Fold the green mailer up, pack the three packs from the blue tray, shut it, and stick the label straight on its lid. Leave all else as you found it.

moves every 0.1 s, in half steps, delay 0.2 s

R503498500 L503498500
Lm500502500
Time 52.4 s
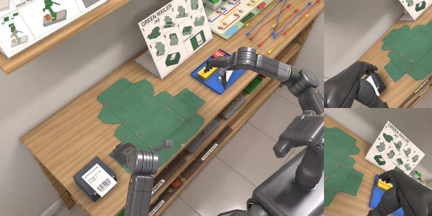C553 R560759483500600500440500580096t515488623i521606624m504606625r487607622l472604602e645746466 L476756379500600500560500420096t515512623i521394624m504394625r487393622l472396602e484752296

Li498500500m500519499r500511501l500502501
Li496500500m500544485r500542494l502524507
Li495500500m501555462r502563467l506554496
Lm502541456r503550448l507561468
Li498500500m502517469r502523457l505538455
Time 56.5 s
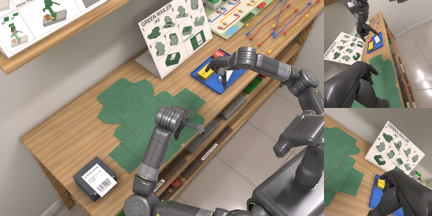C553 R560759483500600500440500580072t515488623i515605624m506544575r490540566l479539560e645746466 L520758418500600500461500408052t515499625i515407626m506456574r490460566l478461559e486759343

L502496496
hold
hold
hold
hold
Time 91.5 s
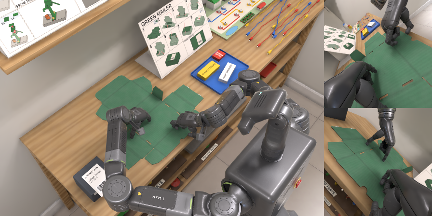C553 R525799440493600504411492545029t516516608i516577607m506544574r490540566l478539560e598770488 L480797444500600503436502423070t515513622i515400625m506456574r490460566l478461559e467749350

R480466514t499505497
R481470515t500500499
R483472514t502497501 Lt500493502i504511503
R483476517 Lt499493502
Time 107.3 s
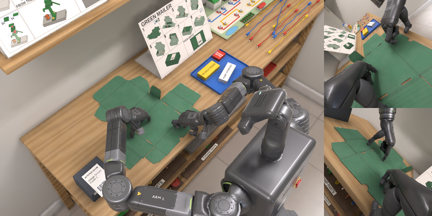C553 R527801441492600504409491541028t516517607i516577608m506544574r490540566l479539559e602768490 L479797444500600502436502423069t516512622i515400625m506456574r490460566l478461559e467749350

R489506509
R486504511
R488504510
R491504508 Lt502494501
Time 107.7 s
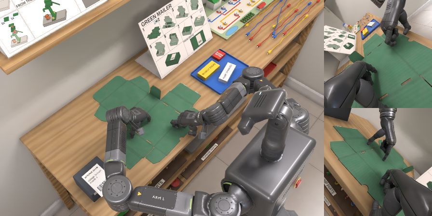C553 R525801442492600504409491541028t516517607i516577608m506544574r490540566l479539559e602768490 L479797444500600502436502423069t515512622i515400625m506456574r490460566l478461559e467749350

hold
R494504505
Rt499502499
hold
R494504505 Li504510503
hold
Rt499503499 Lt503495501
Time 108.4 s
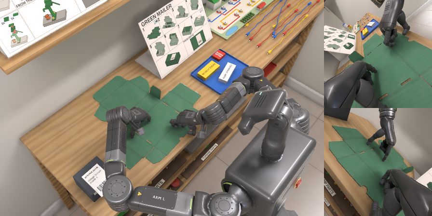C553 R525801442492600504409491541029t516516607i516577608m506544574r490540566l479539559e602768490 L479797443499600502436501423069t515512622i515400625m506456574r490460566l478461559e467749350

Li504510502
R492504506
R491502508 Li504509502
R489496509
R489490509t499504499 Lt503494501
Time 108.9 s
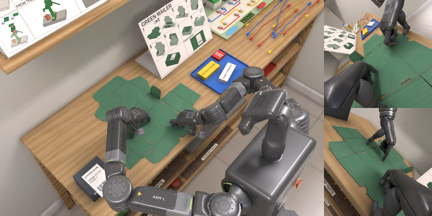C553 R525801442492600503409491540029t516516607i516577608m506544574r490540566l479539559e602768490 L479797443499600503436502423069t515512622i515400625m506456574r490460566l478461559e467749350

R489482509
R488476510t498505497
R485470510 Li504510502
R482468512t498506496 Lt503495501
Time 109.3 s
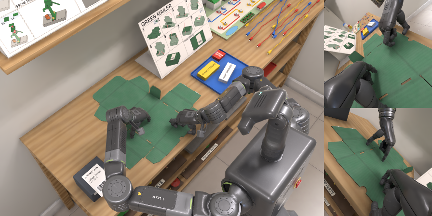C553 R524798443492600503409491541030t517515608i516577608m506544574r490540566l479539559e602767491 L479797444499600502436501423068t516511622i515400625m506456574r490460566l478461559e467749350

R479466515
R480470514499500498500t500501499
R483472514t501497501
R481474515t501496502
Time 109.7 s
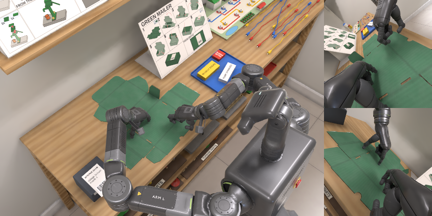C553 R521793445492600504409491541024t515521605i516577608m506544574r490540566l479539559e600764491 L479797444500600502436502423068t517512622i516400625m506456574r490460566l478461559e467749350

R480478516
R478482518e494482502 Li503510502
R477484519
R477488519 Li502510502
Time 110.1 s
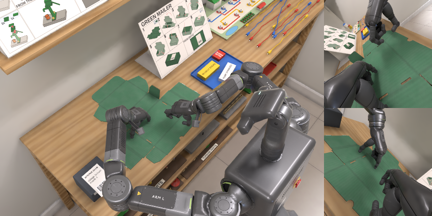C553 R517788448492600503409492541028t516517607i516577608m506544574r490540566l479539559e599761491 L479797444500600502436502423068t517512623i516400625m506456574r490460566l478461559e467749350

R475496517
R474502519499500498500t500497501i499502501 Lt501495501
R474506519495500491500
R474508519493500485500t499497503i499503503
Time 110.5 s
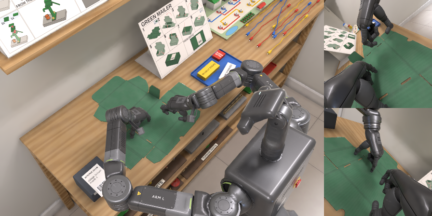C553 R513787452492600503409492541028t516517607i516577608m506544574r490540566l479539559e597759491 L479797444500600502436502423068t517511623i515400625m506456574r490460566l478461559e467749350

R472508520491500479500t499497504i499504505
R471508521490500478500t499496506i499504506
R470506520490500478500t500496507i500505507
R470506520491500479500t500497505
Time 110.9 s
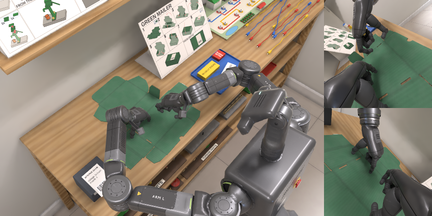C553 R508789456505600497409506541036t515512612i515582613m506544574r490540566l479539559e592758490 L479797444500600502436502423068t516511623i515401625m506456574r490460566l478461559e467749350

R472506520491500479500t500495508i500505508
R474508519491500476500t500498504i500502505
R474512516486500470500t500496506i500502506
R477516513486500470500t500497504i501502503
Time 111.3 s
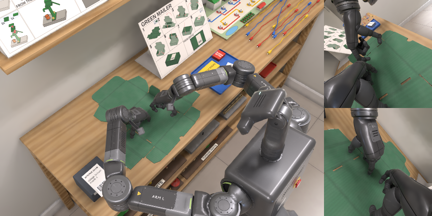C553 R503790459518598491411520540044t515507620i515588622m506544574r490540566l479539559e585756487 L479797444500600502436502423068t516511623i515400625m506456574r490460566l478461559e467749350

R486520509492500481500t499497503i500502502
R497522503t501498501
R503526500i500502500 Lt502495500
R506530501t500499500
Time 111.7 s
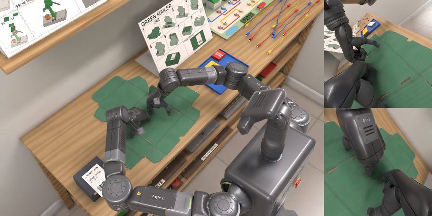C553 R500792461533593485415536538048t515503625i515589625m506544574r490540566l479539559e579755483 L479797444500600502436502423068t516511623i515400625m506456574r490460566l478461559e467749350

Ri500505500
R507528499i501507500 Lt504494502
Ri501508500 Lt503494502
Ri501509500
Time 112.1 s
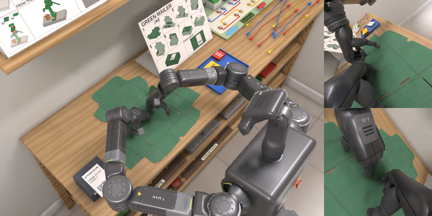C553 R499793461530594486414533538047t515502625i514586625m506544574r490540566l479539559e579755484 L479797443499600502436501423068t516511622i515400625m506456574r490460566l478461559e467749350

Ri501511500
hold
Ri501512499 Lt503494501i504510502
Ri501513499 Lt503495501
Ri502514498
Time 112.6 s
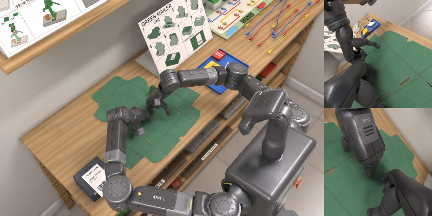C553 R500793461530594486414533538048t515502625i515587626m506544574r490540566l479539559e579755484 L479797444499600503436502423068t516511622i515401625m506456574r490460566l478461559e467749350

Ri502515498
Ri502516498
R506524501i502516498
R506508501i502517498e497492500
R503490500i502517497
R501476502i501516497
R500466500 Li504510503
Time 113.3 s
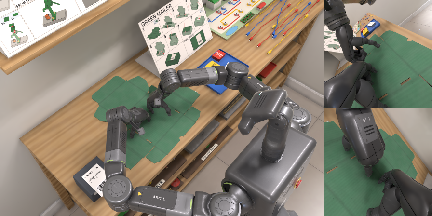C553 R501792461532594486414535538053t515502625i516597625m506544574r490540566l479539559e579754484 L479797444500600503436502423068t516512623i515401625m506456574r490460566l478461559e467749350

R502460499i499492502
R506464495500500500500t500501499i498489502
R529482479504500512500t501504496i499485497 Li503510502
R558506461510500522500t501509490i500485489 Li503509502
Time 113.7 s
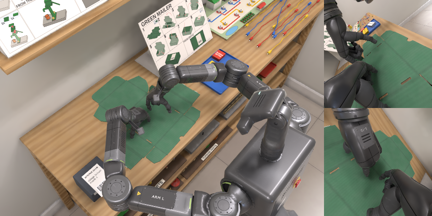C553 R501784461533593485415536538051t515503624i515595625m506544574r490540566l479539559e578750484 L479797444500600502436502423068t517511623i516401626m506456574r490460566l478461559e467749350

R578524447514498530500t501512483i501486483
R581526444512498531500t500508487i501491487
R580526443512498531500i500497493e567530523
R577530443512498531500t499501499i499500500e559528516 Li502509502
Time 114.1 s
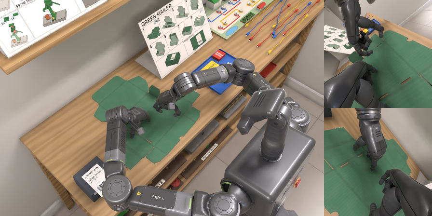C553 R513788452516598493410517540030t516515609i516578609m506544574r490540566l479539559e591756489 L479797444500600502436502423068t517511623i516401626m506456574r490460566l478461559e467749350

R568542450514498530500t501507498i501495498m500500498r500500498l500500498
R554550462511498527500t500501500i500499500m500500501r500500501l501500500 Li502508502
R531536478507498518500t501504499i501495499m500500499r500500499l500500499
R511516488t500497500i500502501m500500501r500500501l500500501
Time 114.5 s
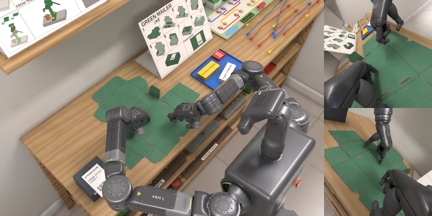C553 R525795443495600502408495539024t516520607i516575607m506544573r490540565l479539558e602763492 L479797444500600502436502423068t516511623i515401626m506456574r490460566l478461559e467749350

hold
hold
R498500501 Li502507501
hold
